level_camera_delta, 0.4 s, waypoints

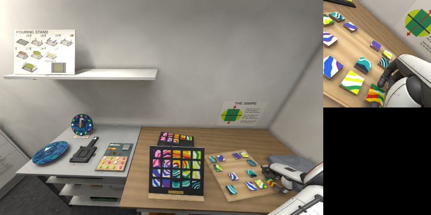R 704 771 362, 0 100 0, -13 0 99, 21, tips 24 36 155, 24 97 157, 9 61 98, -14 57 87, -30 57 79. Base. Camera 792, 0 50 87, 100 0 0

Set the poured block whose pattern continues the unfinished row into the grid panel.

R469462534499513500485t501509497i501491497m500500493r499502493l500501496 B500500500
